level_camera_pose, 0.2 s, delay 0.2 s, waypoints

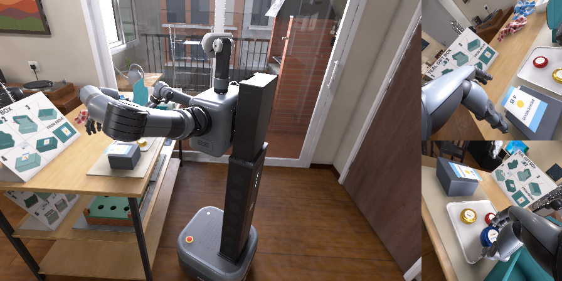R -343 587 1122, 0 100 -1, -89 0 -45, 49, tips 16 14 124, 26 79 124, 6 80 124, -15 74 121. L -456 495 845, 0 100 0, 87 0 -49, 96, tips 17 13 122, 29 -106 123, 6 -107 125, -18 -107 121. Base. Camera 679, 2 52 85, 100 -4 0
R414647531500600499411500455049t500500500i500500500m500500500r500500500 L386624461500600500587500451096t500500500i500500500m500500500r500500500 B500500500

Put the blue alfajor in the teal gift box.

R412641545501600499401500483035t501513498i499493499m500495499 L386624461500600500587500450096
